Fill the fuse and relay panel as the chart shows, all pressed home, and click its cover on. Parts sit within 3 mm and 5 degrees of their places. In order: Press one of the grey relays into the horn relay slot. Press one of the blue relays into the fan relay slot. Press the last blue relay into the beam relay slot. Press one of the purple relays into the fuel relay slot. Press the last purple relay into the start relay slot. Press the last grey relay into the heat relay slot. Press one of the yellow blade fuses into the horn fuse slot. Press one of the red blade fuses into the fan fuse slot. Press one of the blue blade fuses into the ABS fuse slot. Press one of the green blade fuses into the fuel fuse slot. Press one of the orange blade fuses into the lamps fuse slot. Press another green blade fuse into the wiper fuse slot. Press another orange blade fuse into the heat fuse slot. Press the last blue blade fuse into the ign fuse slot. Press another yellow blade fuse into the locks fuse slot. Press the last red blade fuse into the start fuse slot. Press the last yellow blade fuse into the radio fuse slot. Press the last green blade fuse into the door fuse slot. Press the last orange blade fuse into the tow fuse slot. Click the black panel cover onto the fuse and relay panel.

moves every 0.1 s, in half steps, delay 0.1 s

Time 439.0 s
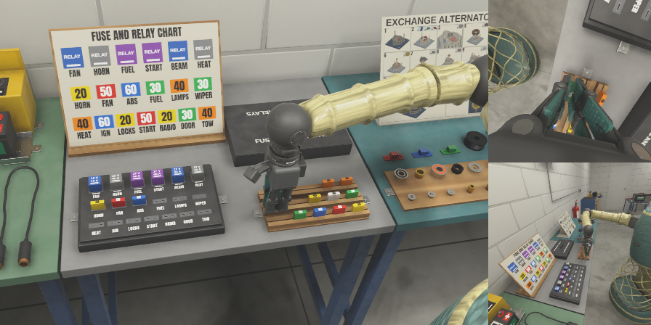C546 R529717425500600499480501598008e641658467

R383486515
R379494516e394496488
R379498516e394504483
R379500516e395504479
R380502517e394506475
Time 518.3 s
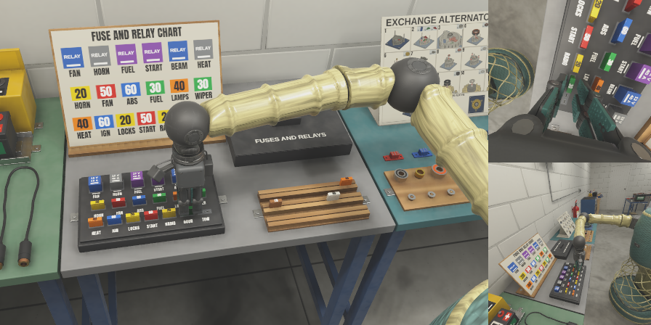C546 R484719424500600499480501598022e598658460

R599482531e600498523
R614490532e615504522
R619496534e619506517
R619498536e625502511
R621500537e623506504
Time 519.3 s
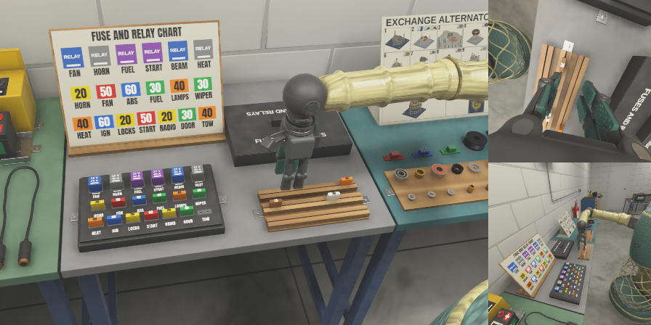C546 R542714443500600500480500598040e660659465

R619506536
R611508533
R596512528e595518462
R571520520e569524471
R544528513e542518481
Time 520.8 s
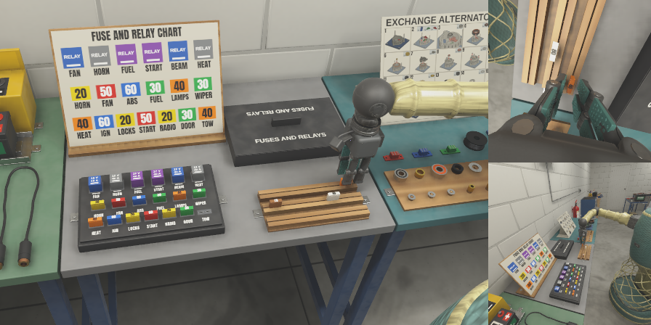C546 R578724454500600499480501598021e698666453

R500524500
R500512500
hold
R499500497
R499500497500500500478
hold
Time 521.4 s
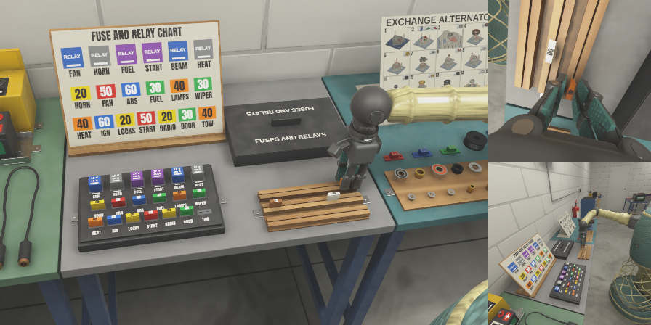C546 R578728454500600499480501598022e698667453

hold
hold
hold
hold
R498472499
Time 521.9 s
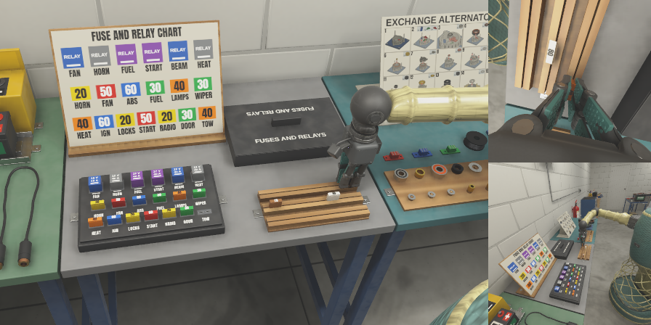C546 R578728454500600499480501598008e698667453

R491448497
R464440488
R436450478e433482530
R406462472e406482540
R387476466e382482543
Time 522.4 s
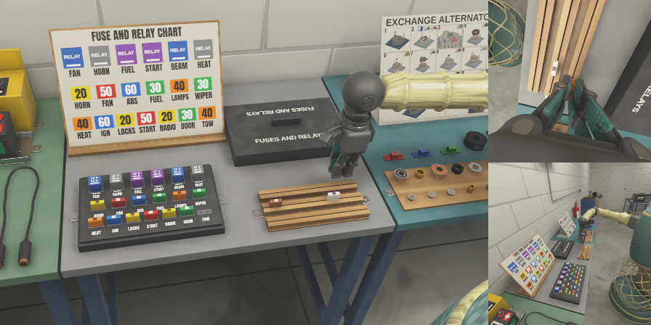C546 R569716451500600499480501598008e691663456

R378486461e371480539
R374494460e366488533
R376498460e369492525
R376502460e372490518
R376502460e372490510
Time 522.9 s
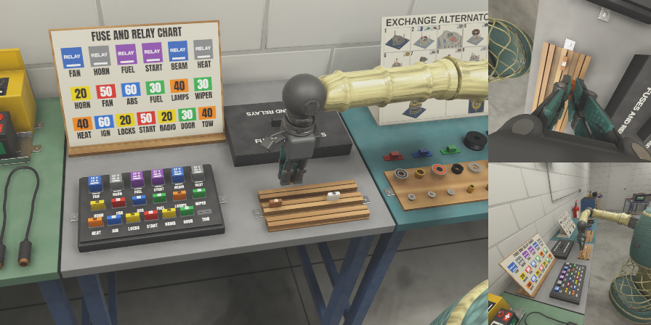C546 R540714442501600499480501598008e657659466

R376500460e372494503
R376500460e372496497
R382504462e379498491
R393512466e393504487
R410516472e414504486
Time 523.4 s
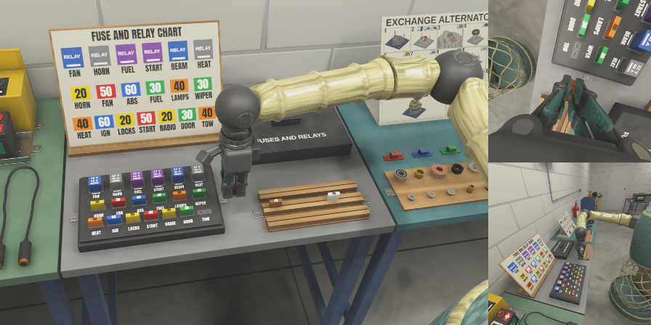C546 R504715430501600499480501598008e621657465

R439522481e442508489
R465524490e464518494
R484518497e484514499
hold
hold
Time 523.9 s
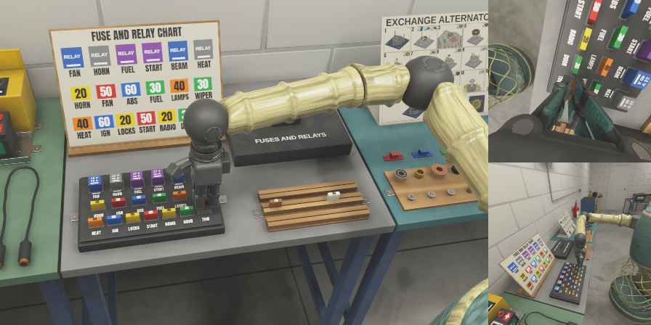C546 R492720426501600500480501598008e606659462

hold
hold
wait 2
R502504501
R502508501
R503512499
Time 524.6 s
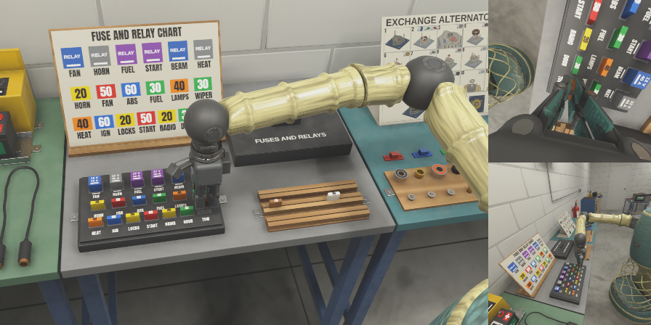C546 R492720426501600500480501598008e606659463

R501512498
R500514500
R500514500
hold
hold
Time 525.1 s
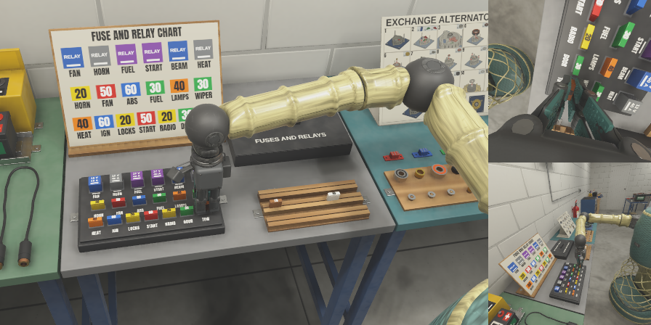C546 R492723426500600499480501598008e606661463

R500522500
R500538500
R502542501
R502546501
R499546502
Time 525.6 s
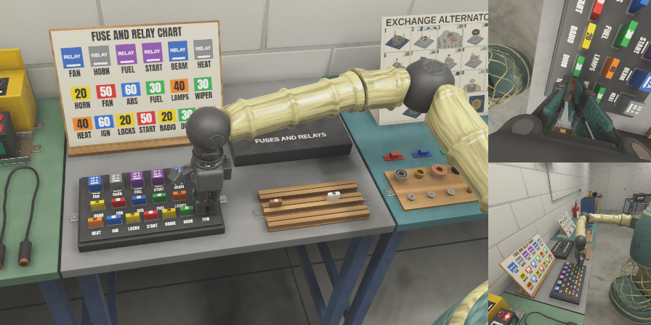C546 R492724426499600500480500598008e607661463

hold
R502528501
R502510501
R502502501
R500498500
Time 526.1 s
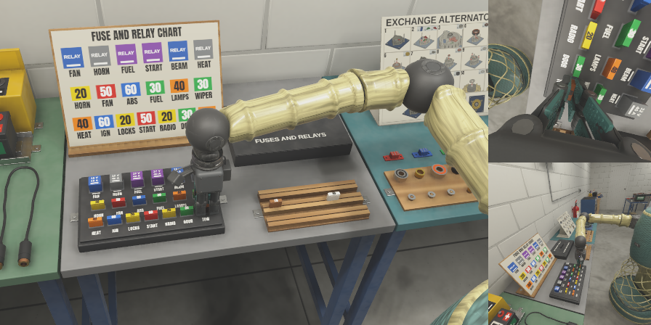C546 R492725426500600500480500598008e606661463

R500496500
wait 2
R502496501501500498514
hold
R500498500
hold
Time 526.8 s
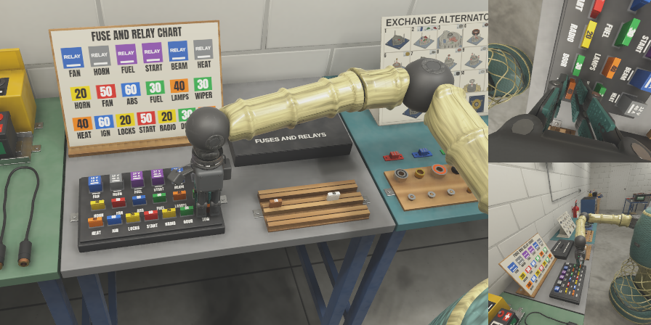C546 R493724426500600499480501598022e607661463

R500486500e498502499
R502460501
R510442514
R524440536
R540452562500500500518
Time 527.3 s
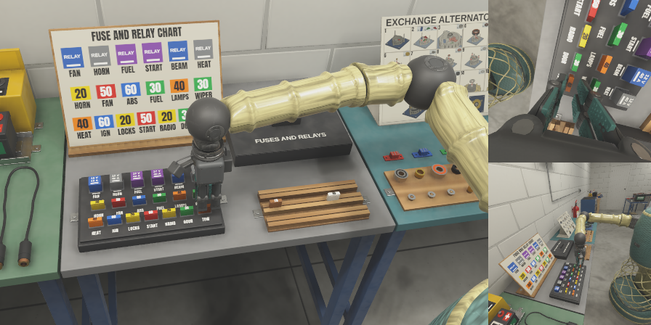C546 R493717428501600500480501598022e608658463

R559468588e572494512
R569480601e585500512
R572490607e585504510
R570496606e578508507
R572500607e575506504
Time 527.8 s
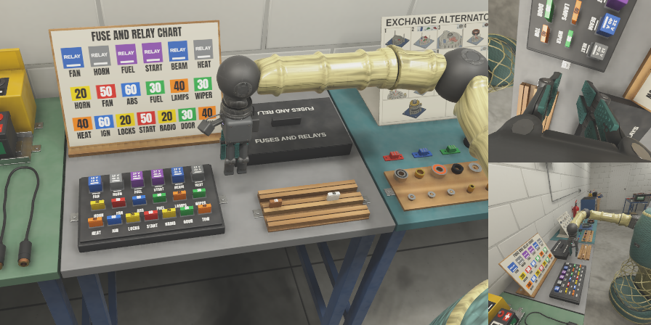C546 R508709451500600499480501598040e627656466

R574500607e573506502
R572500607e568508500
R570500606e562508498
R570500604e554508497
R567502596
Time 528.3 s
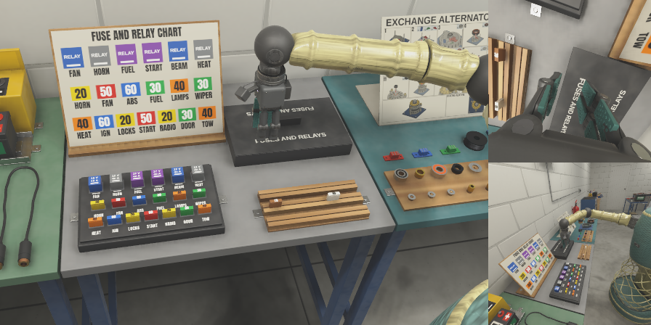C546 R527709480500600499480501598040e646658466

R559504588
R545508568
R531512546
R517512525
R506506508
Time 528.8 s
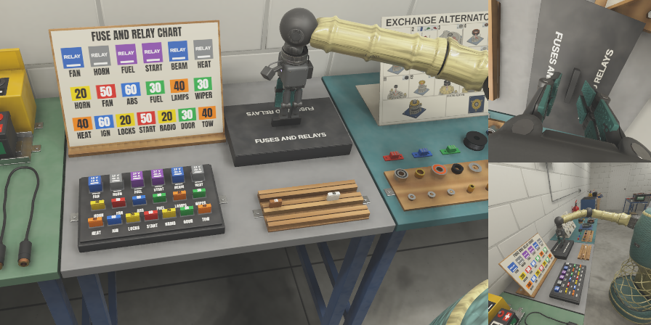C546 R540711500500600499480501598040e655659466

R500502500
hold
hold
hold
R498498499
R496498499
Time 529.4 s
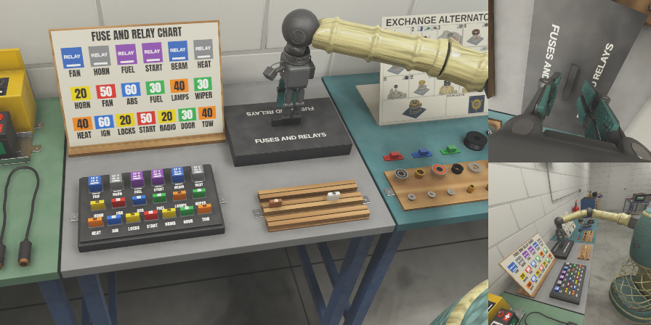C546 R542712503501600499480501598040e656660466

hold
hold
hold
R499516497500500500486
R499534497
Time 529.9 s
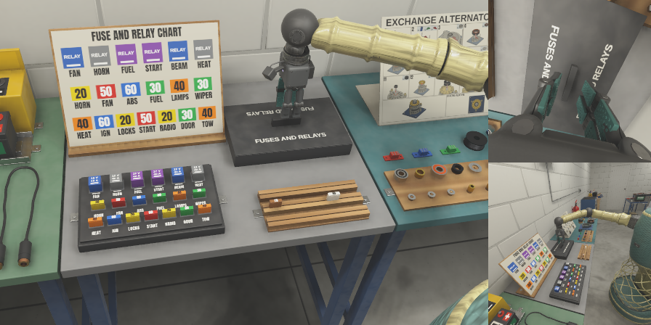C546 R542712503500600499480501598040e655660466

R499542497
R500538500
R500526500
R498516499
R499506497
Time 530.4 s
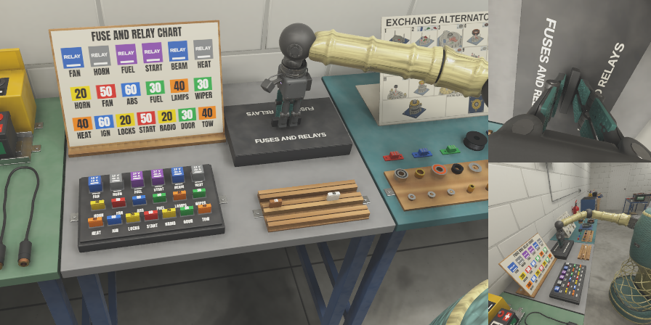C546 R541722502501600499480501598026e655663466

hold
hold
R500498500500500500474
hold
hold
hold
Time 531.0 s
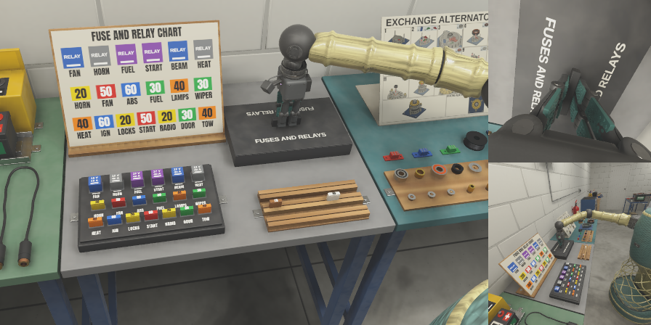C546 R541722502500600499480501598014e655663466

hold
hold
R499470497
R502440494
R508416482
R516414465
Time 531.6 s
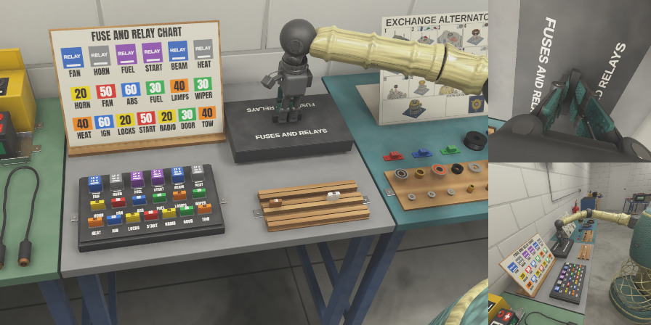C546 R542716502501600499480501598014e656660466

R527434439
R536464419e554494489
R528486410
R509494410
R479498413
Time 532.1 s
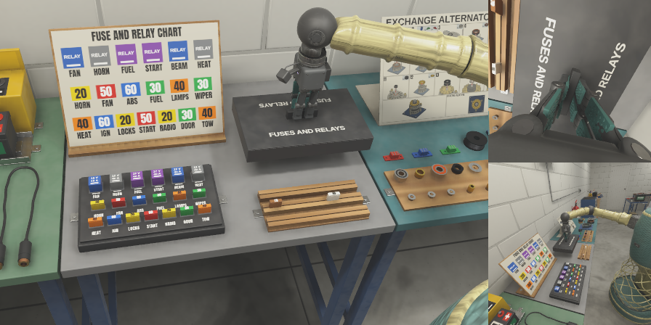C546 R549703486500600500480500598014e666655463

R454498417
R425500422e435494512
R404500428e411496514
R390500438e392494512
R381496445
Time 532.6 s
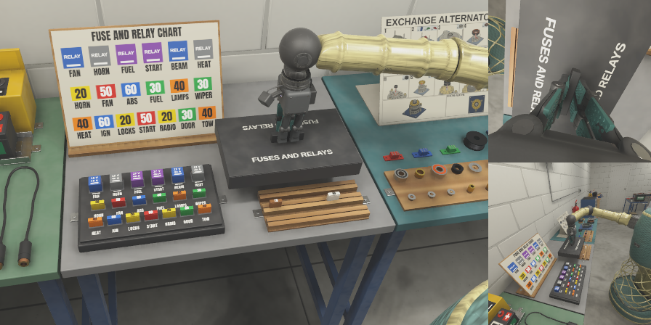C546 R535703464501600499480501598014e654654465

R378498450
R378500455
R376498454e375496489
R376498454e377500484
R378500455e381496477
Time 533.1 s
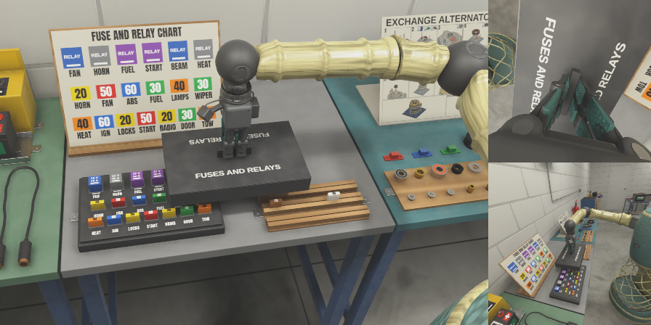C546 R503703451501600499480501598014e621651464

R378500455e379496470
R378500455e381500464
R380504455e385502459
R396514463e401506460
R417524470e420518467
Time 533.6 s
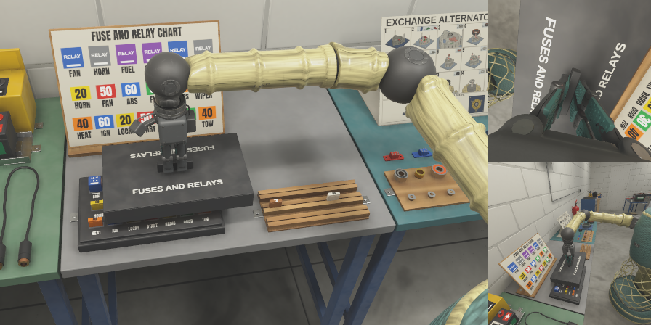C546 R470704438502600499480501598014e588650455

R451534483e458520481
R480538495
R497524501
R500506500
hold
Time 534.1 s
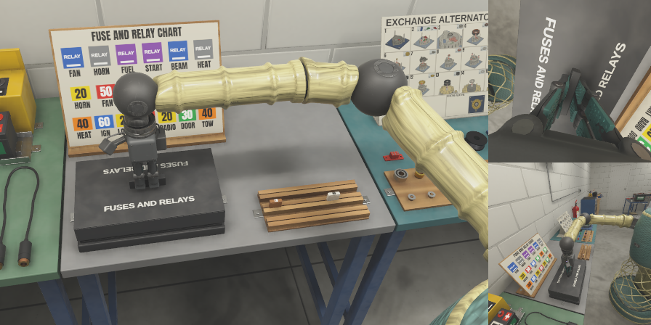C546 R458712434501600499480501598014e577655450

R502498501
hold
hold
R502498501
R504498501
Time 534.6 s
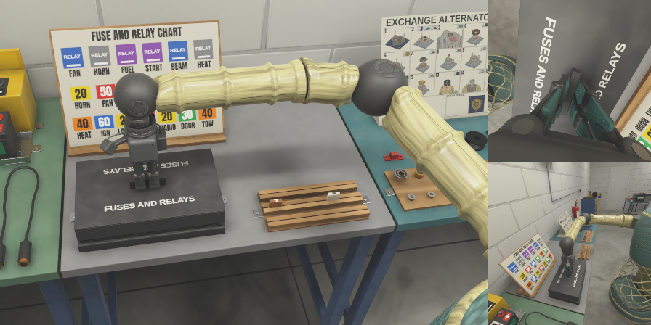C546 R459712434501600499480501598014e577655450

hold
hold
hold
R497500497
R495502496
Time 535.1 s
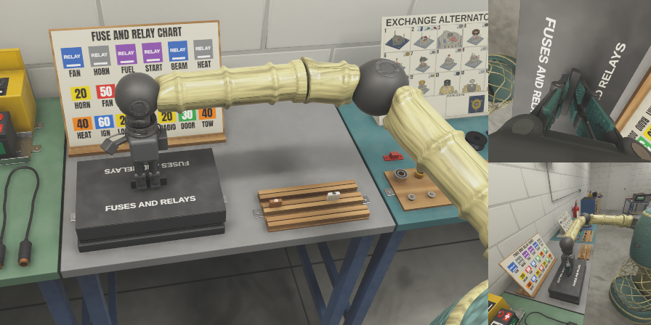C546 R459712434501600499480501598014e578655451

R497506497
R501508498
R502510501
R500510500
hold
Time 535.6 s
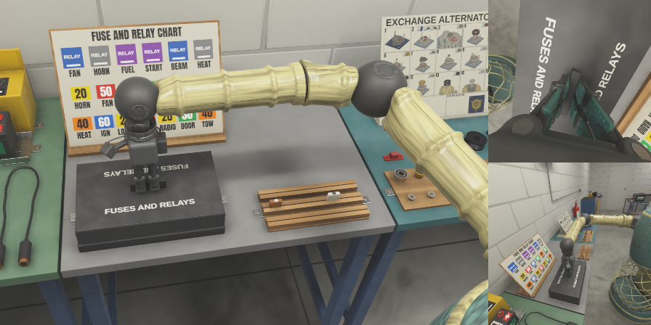C546 R459714434500600499480501598014e577656451

hold
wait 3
R499498497
hold
R499498497
hold
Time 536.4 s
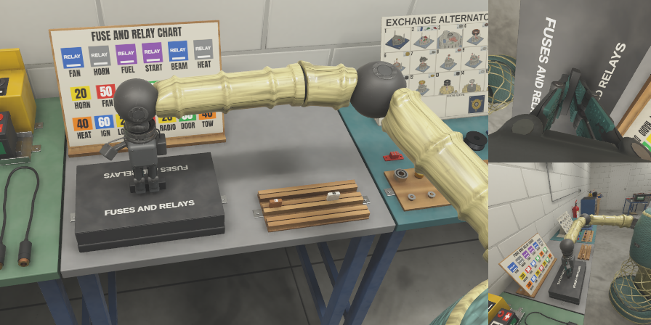C546 R458715434501600500480501598014e577656450

hold
R501508498
R501516498
R501524498
R499530497
R499536497
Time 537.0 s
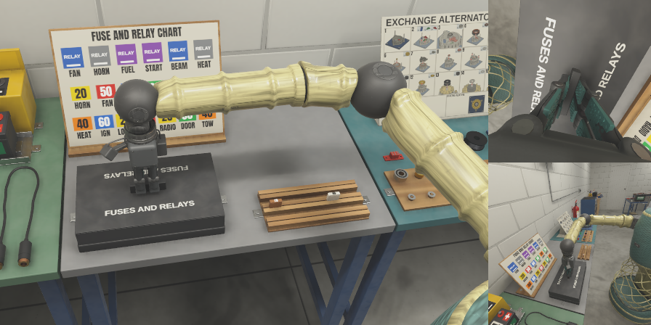C546 R458715434501600500480500598014e577656450

R499538497
R499540497
hold
R499524497
R499508497
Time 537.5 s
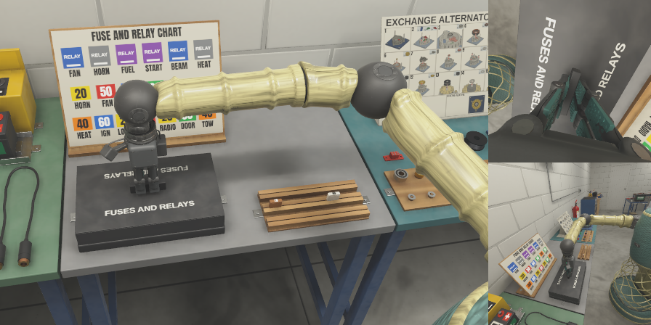C546 R458716434501600500480500598014e576656450

R499500497
R499496497
R499494497
hold
hold
R499496496500500500512
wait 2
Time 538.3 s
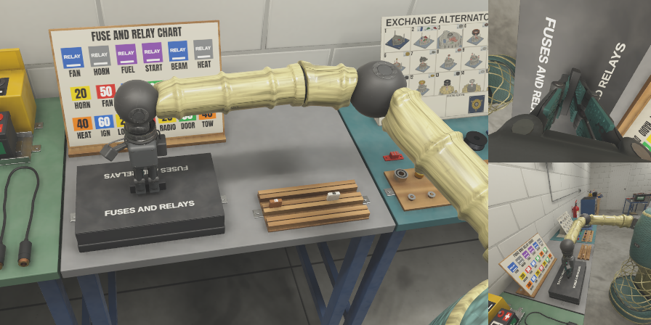C546 R458716434501600500480500598014e577656450

R500498500
R499492502500500500514
R500474500
R501450496500500500540
R500428494500500500540
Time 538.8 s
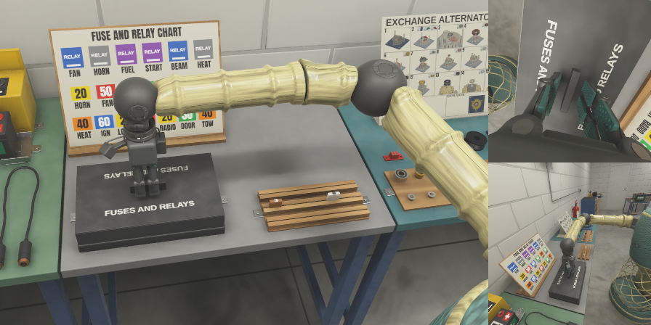C546 R458713433500600500480500598040e577654450

R503416486500500500540
R505412474500500500536
R508418463
R508432456
R507454460e496480492
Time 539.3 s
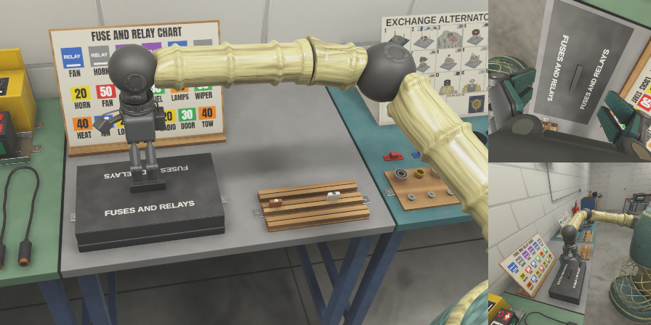C546 R459691428500600500480500598112e577642448

R504472470
R502488482
R503496492
hold
R500500500
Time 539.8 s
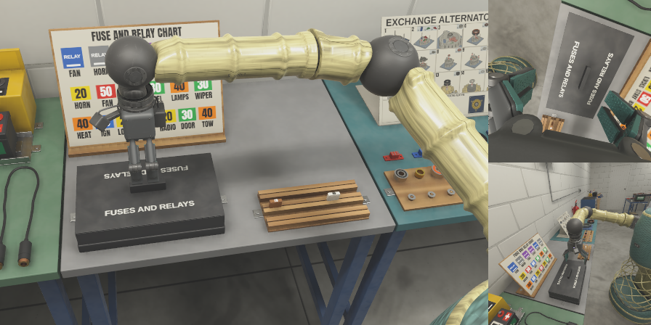C546 R461684421500600500480500598112e577639447

hold
hold
hold
hold
hold
